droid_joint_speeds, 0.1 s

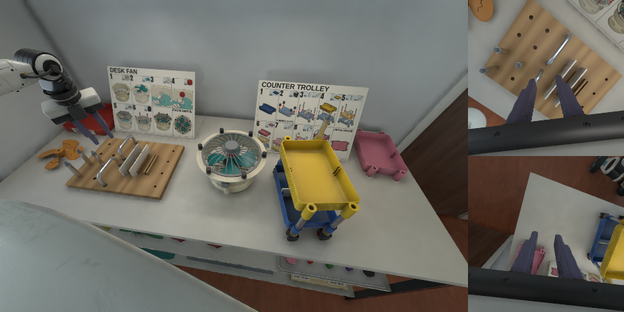R joints 119 36 -117 43 -68 101 159, 577 -407 384, 0 0 -100, -42 91 0, 32. L joints 81 89 -85 81 -94 79 -127, 395 640 176, 11 10 -99, 87 -49 5, 38. Torso joints 371. Base. Head 23 48. Camera 143 31 599, 62 26 -74, 39 -92 0

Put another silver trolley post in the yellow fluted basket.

[0.00, 0.00, 0.00, 0.00, 0.00, 0.00, 0.00, 0.75, -0.20, -0.06, -0.05, -0.73, 0.07, -0.22, -0.19, 0.70, 0.000, 0.000, 0.000, 0.00, 0.00, 0.00]
